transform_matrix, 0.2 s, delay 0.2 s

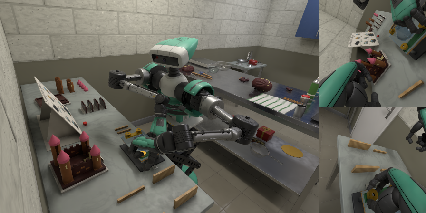R 310 236 89, 0 0 -100, 65 76 0, 17, tips 11 32 123, 25 61 125, 0 66 126, -10 41 58, -21 41 52. L 518 367 187, 39 -13 -91, -4 99 -16, 16, tips 17 -26 107, 17 -69 108, 6 -44 74, -10 -40 66, -21 -39 60. Base. Camera 771 787 658, -55 -70 -45, -80 59 7
right matrix: -0.759 0.651 0.000 0.310 0.651 0.759 -0.004 0.236 -0.003 -0.003 -1.000 0.089; gripper: 0.017; thumb: 0.011 0.032 0.123; index: 0.025 0.061 0.125; middle: 0.000 0.066 0.126; ring: -0.010 0.041 0.058; little: -0.021 0.041 0.052
left matrix: -0.918 -0.044 0.394 0.518 -0.105 0.986 -0.134 0.367 -0.383 -0.164 -0.909 0.187; gripper: 0.016; thumb: 0.017 -0.026 0.107; index: 0.017 -0.069 0.108; middle: 0.006 -0.044 0.074; ring: -0.010 -0.040 0.066; little: -0.021 -0.039 0.060
base: 0.000 0.000 0.000

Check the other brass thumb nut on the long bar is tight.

right matrix: -0.555 0.832 0.003 0.312 0.832 0.555 -0.006 0.235 -0.007 0.000 -1.000 0.090; gripper: 0.001; thumb: 0.022 0.071 0.102; index: 0.021 0.041 0.116; middle: 0.005 0.041 0.114; ring: -0.011 0.042 0.056; little: -0.021 0.041 0.051
left matrix: -0.918 -0.044 0.394 0.519 -0.104 0.986 -0.133 0.366 -0.383 -0.163 -0.909 0.187; thumb: 0.017 -0.025 0.107; little: -0.021 -0.039 0.059
